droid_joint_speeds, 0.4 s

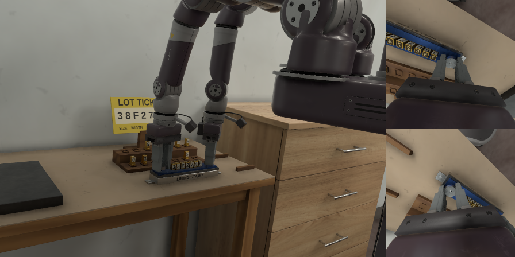R joints -12 57 22 99 -8 3 -2, 396 -120 829, 0 -1 -100, -37 93 -1, 25. L joints -20 66 14 80 1 19 9, 468 41 829, 0 -1 -100, 18 98 -1, 25. Torso joints 815. Base. Camera -80 825 1147, 49 -85 -21, -85 -52 10

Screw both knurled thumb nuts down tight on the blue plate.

[0.00, -0.08, 0.16, -0.09, 0.08, 0.00, 1.87, 0.82, 0.00, -0.01, 0.03, -0.02, 0.01, 0.01, -1.95, 0.82, 0.000, 0.000, 0.000, 0.000]
